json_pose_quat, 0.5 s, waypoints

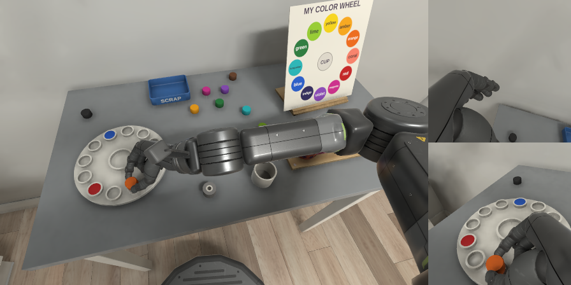R 345 153 43, -35 61 -71, 87 50 0, 10, tips 15 29 124, 15 63 125, 6 45 63, -10 43 55, -22 42 51. L 456 375 298, 45 -55 -70, -77 -64 0, 96, tips 15 12 123, 21 -106 124, 4 -106 125, -13 -107 122, -28 -104 102. Base. Camera 151 -3 455, 57 -5 -82, -7 -100 1
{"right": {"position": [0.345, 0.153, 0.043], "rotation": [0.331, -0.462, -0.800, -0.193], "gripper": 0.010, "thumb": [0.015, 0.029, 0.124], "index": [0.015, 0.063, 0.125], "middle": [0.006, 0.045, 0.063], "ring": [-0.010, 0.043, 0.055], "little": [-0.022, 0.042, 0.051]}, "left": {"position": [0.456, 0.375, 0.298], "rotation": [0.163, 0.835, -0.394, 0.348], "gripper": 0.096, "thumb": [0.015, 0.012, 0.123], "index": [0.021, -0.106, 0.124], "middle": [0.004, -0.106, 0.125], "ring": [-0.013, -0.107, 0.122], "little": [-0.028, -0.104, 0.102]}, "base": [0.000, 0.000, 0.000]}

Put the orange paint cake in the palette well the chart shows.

{"right": {"position": [0.343, 0.153, 0.033], "gripper": 0.000, "thumb": [0.016, 0.043, 0.120], "index": [0.017, 0.050, 0.121], "ring": [-0.010, 0.044, 0.055], "little": [-0.021, 0.041, 0.051]}}
